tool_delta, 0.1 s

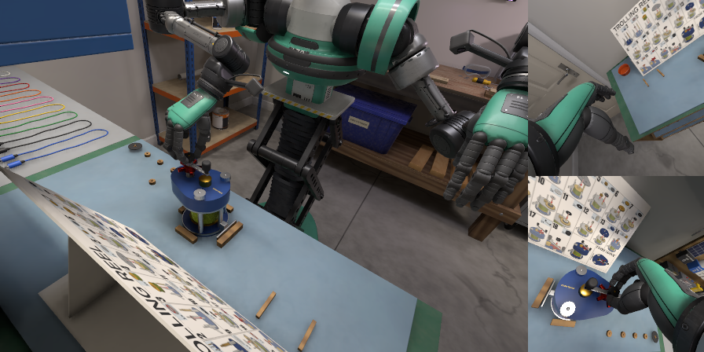R -121 335 490, -3 100 -1, -74 -2 -67, 17, tips 16 31 125, 24 63 125, 6 63 125, -10 40 66, -22 39 59. L 337 219 337, 0 100 0, 56 0 83, 96, tips 15 12 123, 21 -106 124, 4 -106 125, -13 -107 122, -28 -104 102. Base. Camera 525, 8 60 79, 99 -12 0

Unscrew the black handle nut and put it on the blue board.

R499500500500502443483t500512496i499495499m500494498r500500497l501500497 L500500500500500500500 B500500500
